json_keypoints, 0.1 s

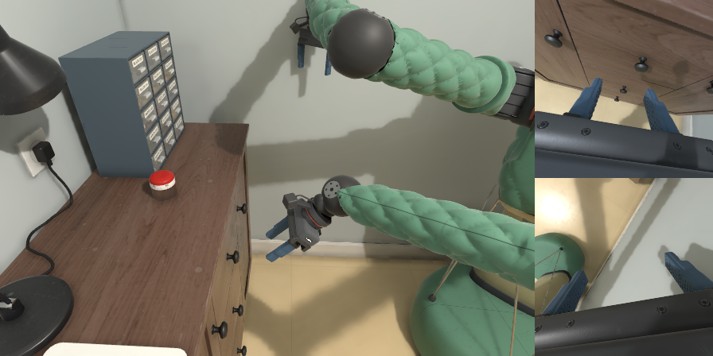R 247 -769 1000, 0 0 -100, 0 -100 0, 110. L 745 -437 749, 52 -48 -71, -66 -75 2, 60. Camera 1115 -39 1313, -55 -62 -56, -74 67 0
{"right": {"points": [246.8, -769.2, 1119.6, 246.5, -704.0, 999.7, 246.5, -834.0, 999.5]}, "left": {"points": [683.1, -379.6, 834.3, 718.8, -467.0, 750.3, 771.5, -407.4, 748.3]}}

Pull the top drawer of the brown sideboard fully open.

{"right": {"points": [246.5, -769.0, 1119.7, 246.4, -703.9, 999.7, 246.4, -833.9, 999.6]}, "left": {"points": [685.6, -412.8, 797.2, 721.8, -504.4, 717.9, 777.6, -447.6, 717.8]}}
